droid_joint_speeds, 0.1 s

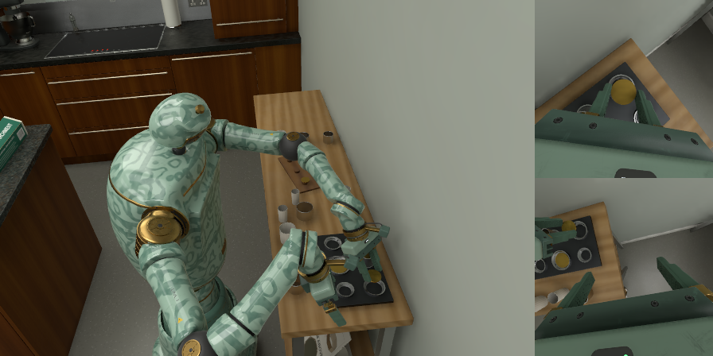R joints 80 62 -55 117 114 -115 -103, 502 -297 184, 38 7 -92, 18 -98 0, 110. L joints 98 -6 -101 57 -114 63 10, 616 -123 77, 37 -32 -87, -65 -76 1, 42. Torso joints 309. Base. Camera 453 -898 1028, -12 78 -62, 99 10 -6

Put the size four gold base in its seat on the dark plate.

[0.00, 0.00, 0.00, -0.01, 0.00, 0.00, -0.01, 0.00, -0.11, -0.10, -0.01, -0.23, 0.02, -0.07, -0.11, 0.70, 0.000, 0.000, 0.000, 0.00]
